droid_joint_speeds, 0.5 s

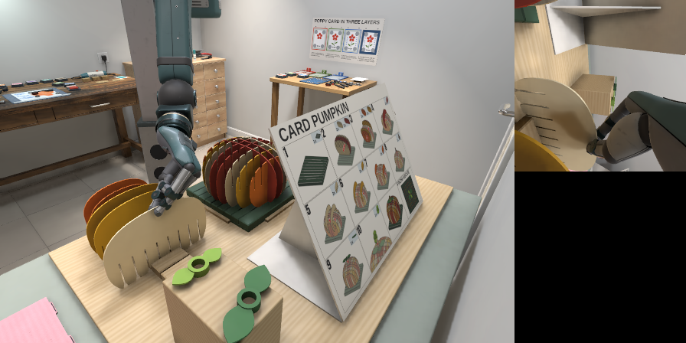R joints 92 89 63 -36 -57, 10 -734 965, -53 -55 -65, 64 -76 13, 0, tips 15 39 125, 17 52 126, 7 44 69. Torso joints 941. Base. Camera 110 -1147 1246, 14 87 -47, 99 -15 1

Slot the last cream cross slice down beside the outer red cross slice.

[0.00, -0.22, 0.23, -0.01, 0.00, 1.00, 0.000, 0.000, 0.000, 0.000, 0.000, 0.000, 0.000, 0.000, 0.000, 0.000, 0.000, 0.000, 0.000]
